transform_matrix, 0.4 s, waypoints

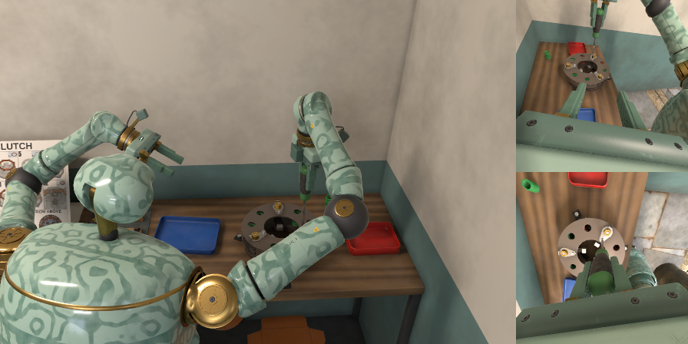R 541 -339 269, 0 0 -100, -79 -61 0, 29. L 489 11 286, 1 -91 -42, -100 0 -1, 52. Base. Camera -514 -491 991, 81 22 -55, 27 -96 2
right matrix: 0.613 -0.790 0.000 0.541 -0.790 -0.613 0.002 -0.339 -0.001 -0.001 -1.000 0.269; gripper: 0.029
left matrix: -0.003 -1.000 0.005 0.489 -0.420 -0.003 -0.907 0.011 0.907 -0.005 -0.420 0.286; gripper: 0.052
base: 0.000 0.000 0.000

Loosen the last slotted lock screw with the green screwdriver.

right matrix: 0.599 -0.801 0.000 0.545 -0.801 -0.599 0.002 -0.334 -0.002 -0.001 -1.000 0.269; gripper: 0.019
left matrix: -0.004 -1.000 0.005 0.488 -0.420 -0.003 -0.907 0.011 0.907 -0.006 -0.420 0.286
